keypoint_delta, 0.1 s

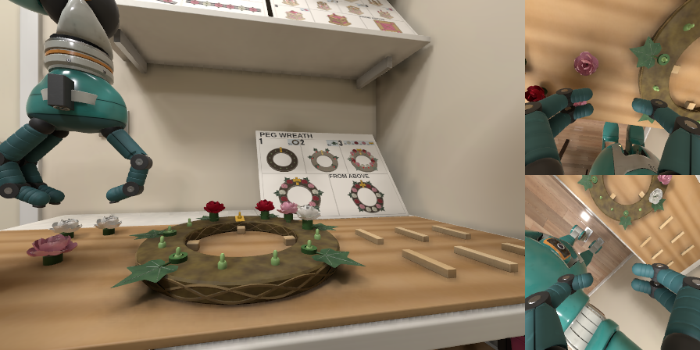R 108 -188 135, 0 100 -1, 59 1 81, 49, tips 0 -33 130, 12 32 131, -12 32 131. L -212 33 233, 1 100 0, 96 0 26, 49, tips 0 34 130, 12 -33 131, -12 -32 131. Base. Head -9 0. Camera 980, 0 0 100, 100 0 0

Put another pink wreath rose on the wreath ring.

R500499500498501496503501503t500500500i500500500m500501500 L477499476507500476494500525t500500500i500500500m500500500 B500500500
